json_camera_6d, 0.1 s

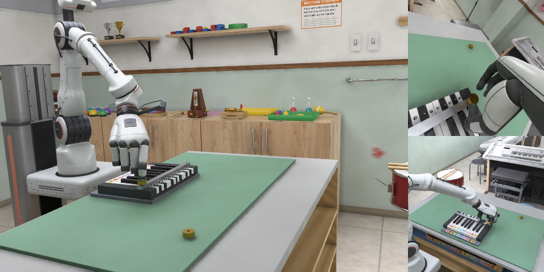R -181 126 1146, 6 99 12, 21 11 -97, 23, tips 23 35 155, 24 97 156, 9 62 105, -14 58 93, -31 57 83. Base. Camera 387, -4 -98 -17
{"arm": {"position": [-0.181, 0.126, 1.146], "rotation": [0.976, -0.085, 0.202, 0.210, 0.108, -0.972], "gripper": 0.023, "thumb": [0.023, 0.035, 0.155], "index": [0.024, 0.097, 0.156], "middle": [0.009, 0.062, 0.105], "ring": [-0.014, 0.058, 0.093], "little": [-0.031, 0.057, 0.083]}, "base": [0.000, 0.000, 0.000]}

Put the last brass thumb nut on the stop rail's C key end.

{"arm": {"position": [-0.181, 0.119, 1.145], "rotation": [0.976, -0.084, 0.202, 0.211, 0.110, -0.971], "gripper": 0.023, "thumb": [0.023, 0.035, 0.154], "index": [0.024, 0.098, 0.156], "middle": [0.009, 0.062, 0.105], "ring": [-0.014, 0.057, 0.094], "little": [-0.030, 0.056, 0.084]}, "base": [0.000, 0.000, 0.000]}
